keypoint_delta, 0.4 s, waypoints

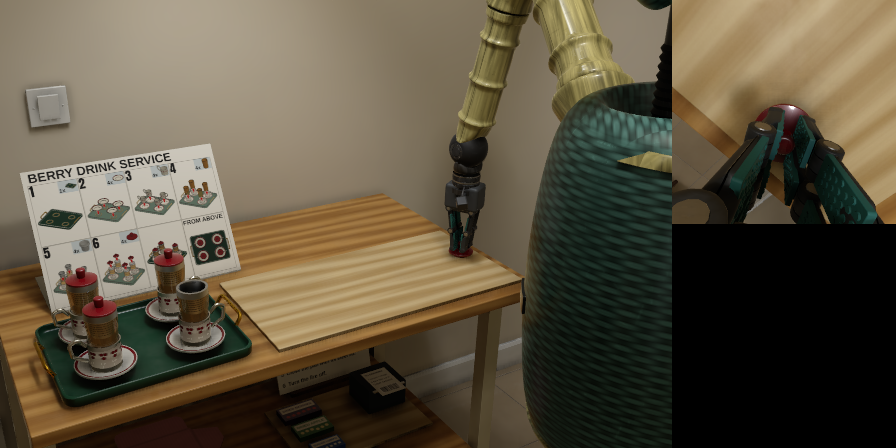R 297 766 1685, -1 100 0, -85 -1 52, 12. Base. Camera 809, 0 39 92, 100 0 0

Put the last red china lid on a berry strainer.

R490476495495501500503501495 B500500501
